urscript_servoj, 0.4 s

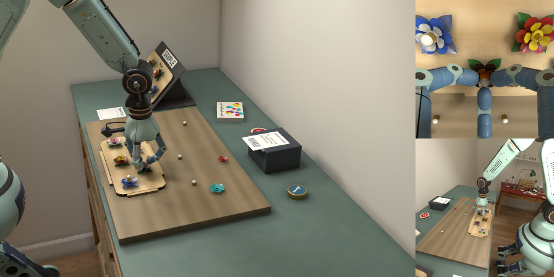R joints 14 20 119 4 33 -77, 389 -98 51, 0 1 -100, 51 86 0, 16, tips 0 -17 132, 14 9 132, -13 7 132. Torso joints 271. Base. Camera 172 -1209 761, 30 82 -49, 94 -33 1
servoj([0.2407, 0.3417, 2.0823, 0.0711, 0.5832, -1.3363])
rq_move(226)
set_thumb([0.000, -0.017, 0.132])
set_index([0.014, 0.009, 0.132])
set_middle([-0.013, 0.007, 0.132])
set_torso([0.271])
set_base([0.000, 0.000, 0.0000])

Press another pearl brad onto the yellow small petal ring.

servoj([0.2426, 0.3302, 2.0777, 0.0698, 0.5992, -1.3364])
rq_move(217)
set_thumb([0.000, -0.018, 0.132])
set_index([0.016, 0.010, 0.132])
set_middle([-0.017, 0.009, 0.132])
